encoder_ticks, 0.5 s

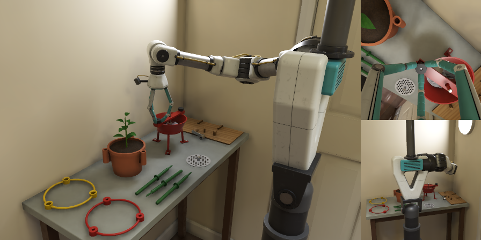R joints 66 41 -62 95 72 -102 131, 622 -242 977, 0 0 -100, 11 -99 0, 21, tips 0 -16 198, 16 7 198, -14 9 199. Torso joints 430. Base. Camera -114 751 1488, 49 -78 -38, -84 -54 2
2795,2510,1347,3126,2866,883,3542,21,0,-16,198,16,7,198,-14,9,199,430,0,0,2048

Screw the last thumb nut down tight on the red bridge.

2796,2510,1348,3126,2866,882,3545,28,0,-20,198,19,9,199,-18,11,199,430,0,0,2048
